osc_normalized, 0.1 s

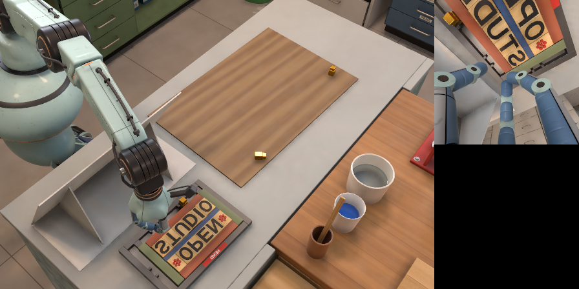R -235 -671 103, 0 0 -100, -94 -33 0, 22, tips 0 -39 147, 7 4 147, -7 4 147. Base. Camera -593 -1112 1116, 50 36 -79, 60 -80 1

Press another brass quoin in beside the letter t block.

[0.000, 0.000, 0.000, 0.000, 0.000, 0.000, 0.71, 0.000, 0.000, 0.000, 0.000, 0.000, 0.000, 0.000, 0.000, 0.000, 0.028, -0.007, 0.010]
